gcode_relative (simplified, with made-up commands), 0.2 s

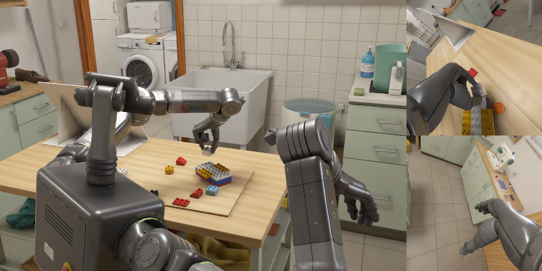R 330 -407 232, 0 0 -100, 98 -20 0, 96, tips 15 -12 123, 21 106 124, 4 106 125, -13 107 122, -28 104 102. L 618 292 87, 0 0 -100, 24 -97 0, 15, tips 15 -25 124, 15 -65 126, 7 -44 63, -10 -41 56, -22 -41 51. Base. Camera -296 -776 687, 60 71 -36, 76 -65 -3

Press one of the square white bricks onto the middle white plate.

T1 G91 G1 X-0.4 Y-0.1 Z0.1
T2 G91 G1 X-18.2 Y-26.8 Z4.7 A0.0 B0.0 C-9.7 S0.1
